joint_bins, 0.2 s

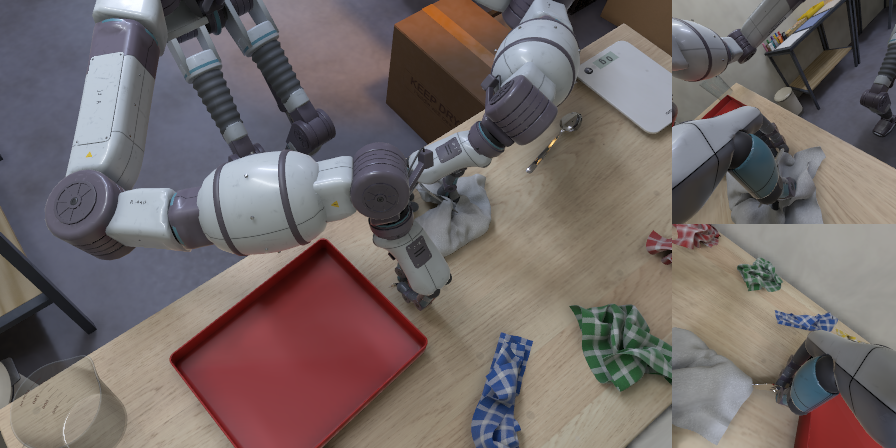R joints 114 41 -69 102 61 -89 53, 805 -128 883, -18 0 -98, 98 5 -18, 0, tips 21 47 153, 29 65 155, 6 59 149. L joints 107 35 -63 100 105 -84 -49, 681 17 871, 1 0 -100, 35 94 0, 42, tips 21 -27 153, 30 -89 155, 6 -89 154. Torso joints 278. Base. Camera 1069 -467 1790, -41 29 -87, 58 82 0

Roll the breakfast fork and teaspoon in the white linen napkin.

128 128 128 128 128 128 128 0 128 128 128 128 128 128 128 128 128 129 126 128 123 131 123 119 92 128 128 128 128 128 128 128 128 128 128 128 128 128
